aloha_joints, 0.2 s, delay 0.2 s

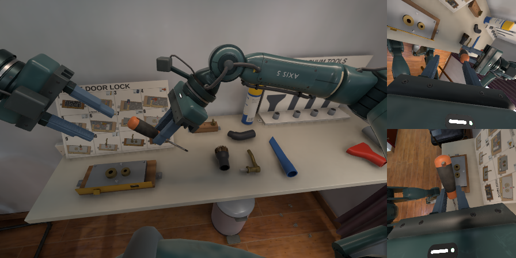R joints 91 44 -81 115 -71 57 -22, 400 -12 180, 0 69 -72, 100 0 0, 23. L joints 97 56 -76 114 122 -71 67, 398 100 239, 0 -64 -77, 13 -76 64, 56. Torso joints 252. Base. Head -14 41. Camera 111 -21 441, 73 -19 -66, -25 -97 0
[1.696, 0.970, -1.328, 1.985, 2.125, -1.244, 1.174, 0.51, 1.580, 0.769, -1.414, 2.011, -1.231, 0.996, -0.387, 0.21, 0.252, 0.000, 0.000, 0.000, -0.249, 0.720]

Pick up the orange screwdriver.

[1.675, 0.877, -1.295, 1.971, 2.098, -1.175, 1.116, 0.51, 1.581, 0.770, -1.414, 2.012, -1.230, 0.996, -0.387, 0.01, 0.252, 0.000, 0.000, 0.000, -0.249, 0.720]
